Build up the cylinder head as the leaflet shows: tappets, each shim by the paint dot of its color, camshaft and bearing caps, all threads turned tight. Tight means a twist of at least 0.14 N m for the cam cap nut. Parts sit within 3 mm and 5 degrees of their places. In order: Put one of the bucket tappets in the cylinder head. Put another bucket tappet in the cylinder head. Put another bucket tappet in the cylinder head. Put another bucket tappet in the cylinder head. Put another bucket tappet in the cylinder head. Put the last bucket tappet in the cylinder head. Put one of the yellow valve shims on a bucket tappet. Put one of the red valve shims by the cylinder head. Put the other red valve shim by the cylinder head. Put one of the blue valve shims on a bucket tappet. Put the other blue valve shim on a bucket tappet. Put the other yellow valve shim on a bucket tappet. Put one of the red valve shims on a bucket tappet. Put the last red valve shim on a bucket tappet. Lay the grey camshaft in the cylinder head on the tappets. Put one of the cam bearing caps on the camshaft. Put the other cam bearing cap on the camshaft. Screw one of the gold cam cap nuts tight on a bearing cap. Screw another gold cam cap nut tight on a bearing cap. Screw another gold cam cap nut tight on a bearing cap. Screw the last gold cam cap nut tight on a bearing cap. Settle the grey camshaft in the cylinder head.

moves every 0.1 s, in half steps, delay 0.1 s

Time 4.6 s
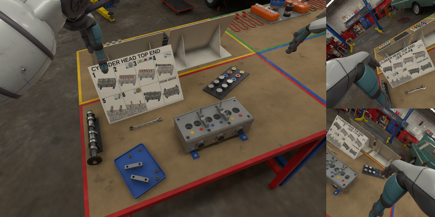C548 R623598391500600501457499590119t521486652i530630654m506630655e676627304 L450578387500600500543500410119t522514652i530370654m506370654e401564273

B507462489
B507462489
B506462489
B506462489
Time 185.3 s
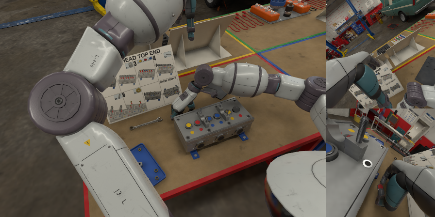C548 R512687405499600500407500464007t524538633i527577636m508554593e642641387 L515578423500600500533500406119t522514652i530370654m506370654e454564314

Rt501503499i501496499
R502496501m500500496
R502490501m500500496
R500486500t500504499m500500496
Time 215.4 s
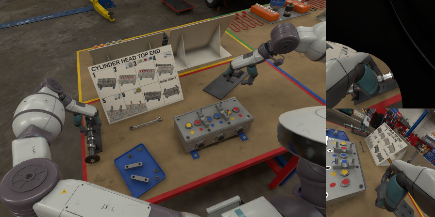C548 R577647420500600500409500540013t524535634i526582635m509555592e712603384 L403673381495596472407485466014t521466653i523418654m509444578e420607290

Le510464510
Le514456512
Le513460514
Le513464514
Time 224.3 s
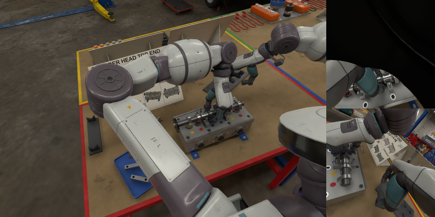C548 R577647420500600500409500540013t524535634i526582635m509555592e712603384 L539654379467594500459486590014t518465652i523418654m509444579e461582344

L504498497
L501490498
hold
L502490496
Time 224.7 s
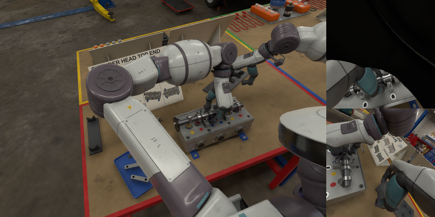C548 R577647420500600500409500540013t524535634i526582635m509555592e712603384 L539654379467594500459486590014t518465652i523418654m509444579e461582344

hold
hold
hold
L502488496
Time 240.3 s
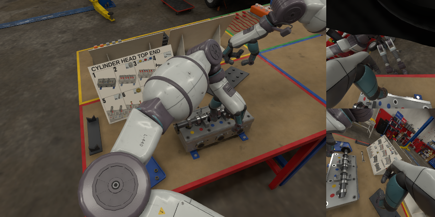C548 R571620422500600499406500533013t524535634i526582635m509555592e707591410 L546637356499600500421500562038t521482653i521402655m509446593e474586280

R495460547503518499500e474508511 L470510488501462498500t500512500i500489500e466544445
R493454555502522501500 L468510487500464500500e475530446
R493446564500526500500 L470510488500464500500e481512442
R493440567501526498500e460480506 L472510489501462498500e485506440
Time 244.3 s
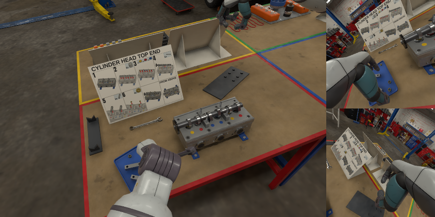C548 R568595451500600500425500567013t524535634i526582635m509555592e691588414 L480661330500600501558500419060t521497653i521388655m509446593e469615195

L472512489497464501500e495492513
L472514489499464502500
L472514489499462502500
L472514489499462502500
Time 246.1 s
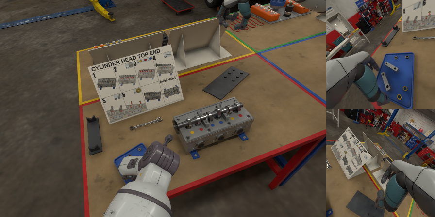C548 R568595451500600500425500567013t524535634i526582635m509555592e691588414 L464673324500600500597500476060t521497653i521388655m509446593e466614204

L500500500
hold
hold
L499514506t500497500i500501500
L496528512t500493500i500504500
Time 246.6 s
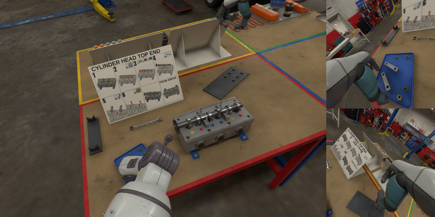C548 R568595451500600500425500567013t524535634i526582635m509555592e690588414 L464674325500600500597500476060t521497653i521388655m509446593e466614205

L497530510t500490500i500508500
L498522504502498501500t500489500i500510500
L500512500t500490500i500509500
L500504500t500502500i500509500
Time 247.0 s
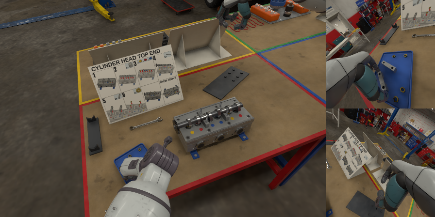C548 R568596451500600500425500567013t524535634i526582635m509555592e691588414 L464679326500600500597500477046t521487653i521396655m509446593e465616206

Lt501496500i501505500m500500499
Lt501487499i502512499m500500496
Lt501478498i502515499
L500500500m500500496
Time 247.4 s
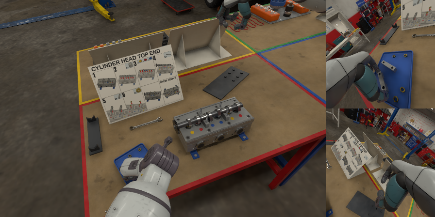C548 R568595451500600500425500567013t524535634i526582635m509555592e691588414 L464680326500600500597500477045t521488653i521398655m509446590e465616206

L500492500t501477498i502520498m500500496
L502482501m500500496
L507466504500502500500m500500496
L516454509500504500500m500500496e501478507
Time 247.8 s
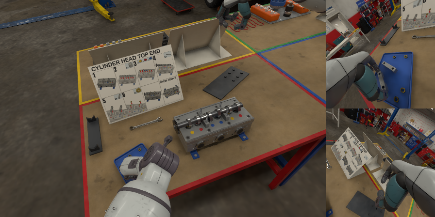C548 R568595451500600500425500567013t524535634i526582635m509555592e691588414 L464677326500600500597500477044t521486653i521397655m509446585e465615206

L533444523500512500500
L550436534500522500500m500500496
L564434541497530501500
L571434545498532499500e497462539
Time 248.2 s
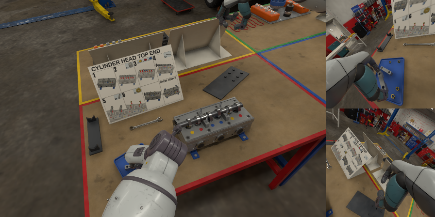C548 R568595451500600500425500567013t524535634i526582635m509555592e690588414 L472664332499600500594501465044t521486653i521397655m509446581e465610210

L572434548500532500500m500499498e498460542
L575436547500532500500e499462545
L575438547501532498500
L574440549501532498500e497482553
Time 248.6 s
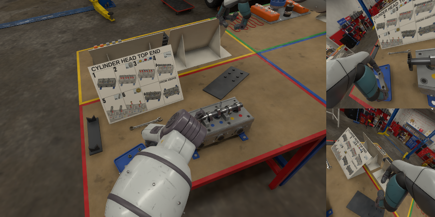C548 R568596451500600500425500567013t524535634i526582635m509555592e690588414 L491648343499600500581501441044t521486653i521398655m509445578e464600222

L577442551500532500500
L579448552500532500500
L582454555501532498500
L583460556499532497500e509466568
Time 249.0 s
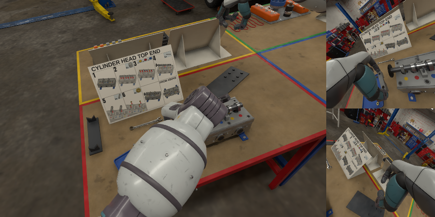C548 R568595451500600500425500567013t524535634i526582635m509555592e690588414 L506638353498600500566501425044t521486653i521398655m509445578e464596232

L580468554501530498500e511468567
L575474550501528498500e511474563
L564484541501524498500e510482553
L552490535501518498500
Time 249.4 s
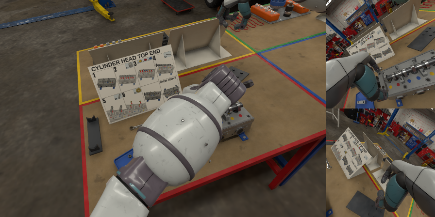C548 R568595451500600500425500567013t524535634i526582635m509555592e690588414 L525631366498600499546500411044t521486653i521397655m509445578e467589251

L551490536501518498500
L558490540501520498500
L568494546501514498500e519480565
L577496551502506501500e530470580
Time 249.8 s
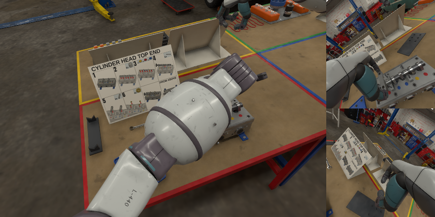C548 R568595451500600500425500567013t524535634i526582635m509555592e690588414 L535629373499600500535500407044t521486653i521397655m509445578e468587259

L574500549502502501500e531474578
L561508542
L545522531
L532534522
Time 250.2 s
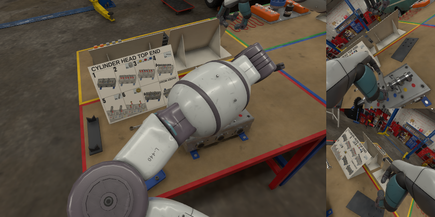C548 R568595451500600500425500567013t524535634i526582635m509555592e690588414 L550630383498600500534500406044t521486653i521397655m509445578e475582276

L518542512t502478498
L509540505e499512511
L504524500
L503506499
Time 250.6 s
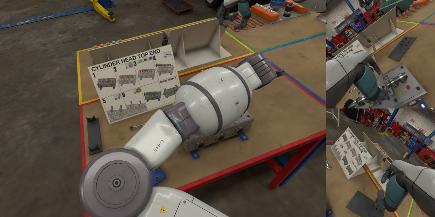C548 R568596451500600500425500567013t524535634i526582635m509555592e690588414 L554639386499600500534500406044t521486653i521397655m509445578e476584283

hold
hold
hold
L496500498502500496500
L496500495503500495500
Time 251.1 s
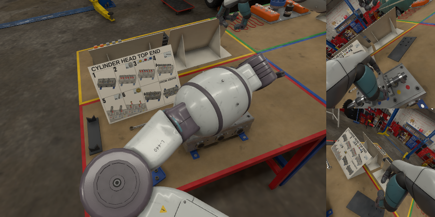C548 R568595451500600500425500567013t524535634i526582635m509555592e690588414 L554639386499600500534501406044t521486653i521397655m509445578e476584283

L498502495
L499504497
L500506500
L501508503
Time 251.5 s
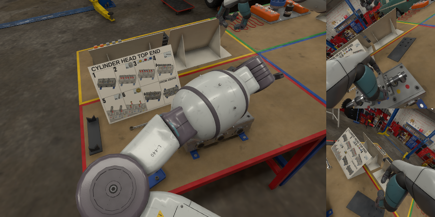C548 R568595451500600500425500567013t524535634i526582635m509555592e690588414 L554640385501600502534501406044t521486653i521397655m509445578e475586281

L499508502
L500506500
L500506500
L500508500
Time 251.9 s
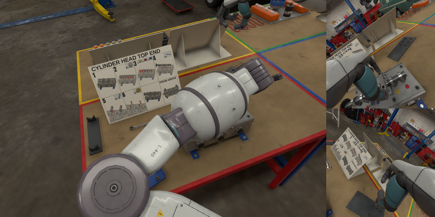C548 R568595451500600500425500567013t524535634i526582635m509555592e690588414 L554641385501600502534501406044t521486653i521397655m509445578e475587282

L500510500
L500512500
L500512500
L500512500
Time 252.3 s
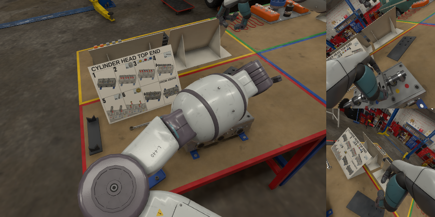C548 R568595451500600500425500567013t524535634i526582635m509555592e690588414 L554643385501600502534501406044t521486653i521397655m509445578e475588282

L500510500
L501508498
L500506500
L500508500
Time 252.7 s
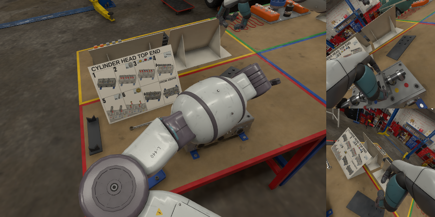C548 R568595451500600500425500567013t524535634i526582635m509555592e690588414 L554646385501600502534501406044t521486653i521397655m509445578e474589282

L500508500
L500506500
L500506500
L500506500
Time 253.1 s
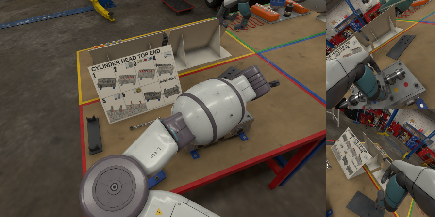C548 R568595451500600500425500567013t524535634i526582635m509555592e690588414 L554647385501600502534501406044t521486653i521397655m509445578e474591283

L500506500
L500504500
L500504500
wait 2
L500500500
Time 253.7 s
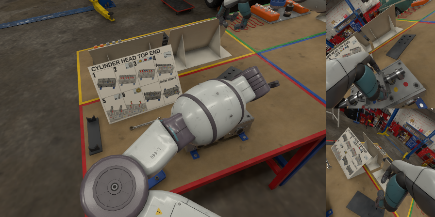C548 R568595451500600500425500567013t524535634i526582635m509555592e690588414 L554648385501600501534501406044t521486653i521397655m509445578e474591283

hold
hold
hold
L500500500
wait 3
Lt502485499i502515499
Lt500496500i500504500
Lt500501500i500499500
hold
Lt500501500i500499500
hold
Lt500503500i500497500
Lt500508500i500493500m500501505
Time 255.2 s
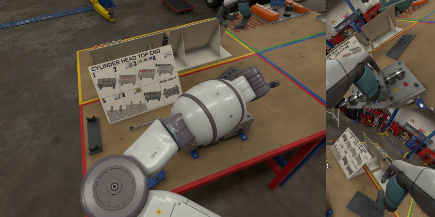C548 R568595451500600500425500567013t524535634i526582635m509555592e690588414 L554648385501600502534501406049t521489653i521394655m509445578e474591283

Lt500510500i500490500m500502509
Lt500507500i500494500m500502509
Li500498500m500500508
Lm499499506
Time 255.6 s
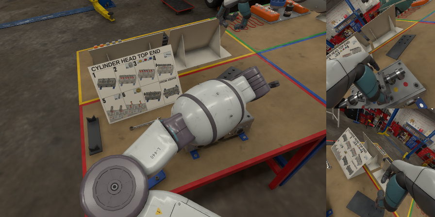C548 R568595451500600500425500567013t524535634i526582635m509555592e690588414 L554648385501600502534501406061t521497654i521386655m509447587e474591283

hold
hold
Lm500500501
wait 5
L498494499
L493470496
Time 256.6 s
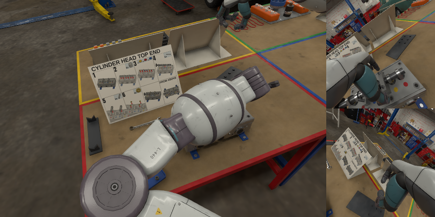C548 R568595451500600500425500567013t524535634i526582635m509555592e690588414 L554648385501600502534501406061t521498653i521386655m508446593e474591283

L483448493500496500500
L467446485500486500500
L454456475498478499500e498474465
L450470475498476499500e496476461
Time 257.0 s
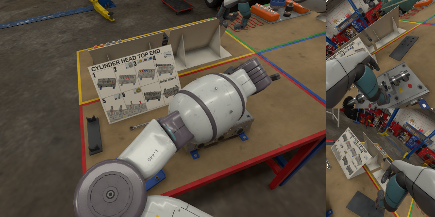C548 R568595451500600500425500567013t524535634i526582635m509555592e690588414 L550639383501600502539501408061t521498654i521386655m508446593e473588279

L449482477499478502500
L438492471499476502500
L426500465499470502500
L417506460499466502500e484504446
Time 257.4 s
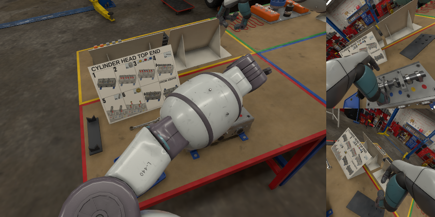C548 R568596451500600500425500567013t524535634i526582635m509555592e691588414 L536634376501600502557501418061t521498654i521386655m508446593e470586267

L415512459499466502500e485506444
L424516464499468502500e485510451
L435518469497472501500e489512465
L444516474497476501500e490510467
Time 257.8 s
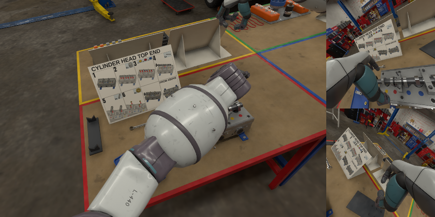C548 R568595451500600500425500567013t524535634i526582635m509555592e691588414 L518637368501600502575501434061t521498654i521386655m508446593e467588256

L445518475499478502500e493512471
L438524471499474502500e492514468
L426528465499468502500e490518463
L419532461499466502500e491520461
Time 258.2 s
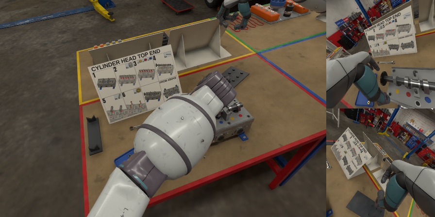C548 R568596451500600500425500567013t524535634i526582635m509555592e691588414 L507641362500600501585500447061t521498654i521386655m508446593e466590250

L414538461497464501500e490524460
L416540462497462501500e490528467
L421542462499464502500e492528468
L428540466499468502500e495522472
